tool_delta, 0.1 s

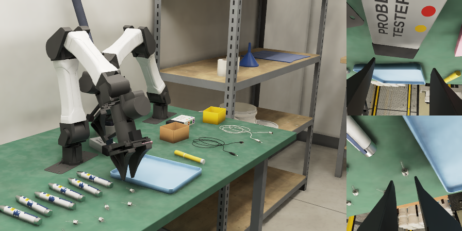R -113 537 1250, 26 90 -34, 76 2 65, 28. L -185 526 1546, 41 78 -47, 80 -6 59, 75. Camera 582, 1 28 96, 100 -3 0

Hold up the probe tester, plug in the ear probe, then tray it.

R499500501500500499501 L501496503502499497500
